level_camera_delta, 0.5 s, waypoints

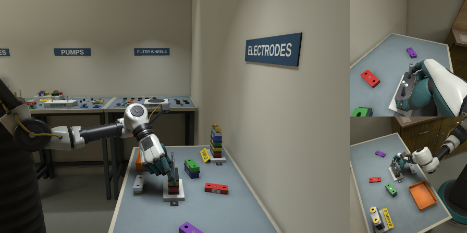R -11 366 690, 53 85 3, 6 0 -100, 51, tips 15 2 125, 15 92 126, 6 43 68, -9 40 60, -21 39 54. Base. Camera 432, 0 26 97, 100 0 0

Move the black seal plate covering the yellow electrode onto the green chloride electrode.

R500460500500500500485t500514501i501487501m500500496r499501497l500501498 B500500500
